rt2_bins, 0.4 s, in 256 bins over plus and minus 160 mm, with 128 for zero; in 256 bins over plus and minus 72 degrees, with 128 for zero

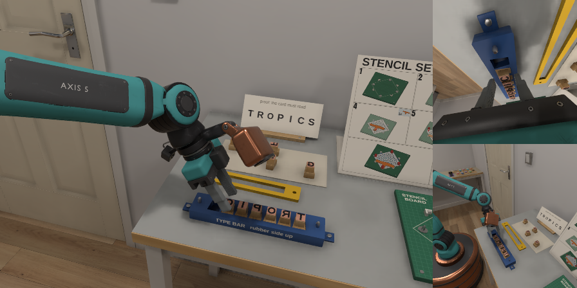R 559 93 54, 43 -28 -86, 55 84 0, 41. Camera 369 -419 542, 26 80 -54, 96 -29 2

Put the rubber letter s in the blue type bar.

0 167 164 140 128 128 125 161
